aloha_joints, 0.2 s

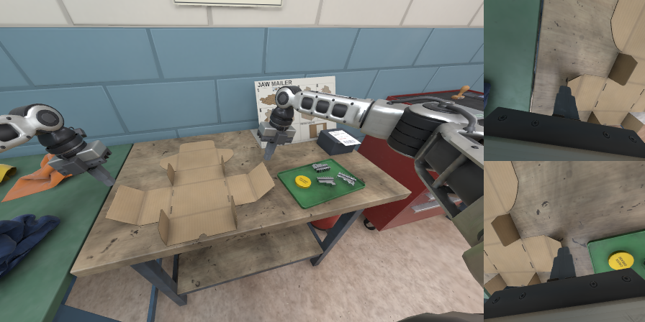R joints 88 39 -90 71 99 -82 30, 549 -217 90, 0 20 -98, 1 -98 -20, 0. L joints 87 46 -90 68 100 -83 22, 545 291 89, 0 -21 -98, 1 -98 21, 0. Torso joints 412. Base. Head -13 39. Camera 123 -20 446, 75 -18 -63, -23 -97 0
[1.525, 0.806, -1.572, 1.186, 1.753, -1.449, 0.376, 0.00, 1.531, 0.682, -1.576, 1.236, 1.727, -1.422, 0.527, 0.00, 0.412, 0.000, 0.000, 0.000, -0.235, 0.688]

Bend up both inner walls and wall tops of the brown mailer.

[1.475, 0.795, -1.588, 1.169, 1.709, -1.402, 0.366, 0.00, 1.478, 0.675, -1.592, 1.223, 1.683, -1.376, 0.516, 0.00, 0.412, 0.000, 0.000, 0.000, -0.233, 0.687]
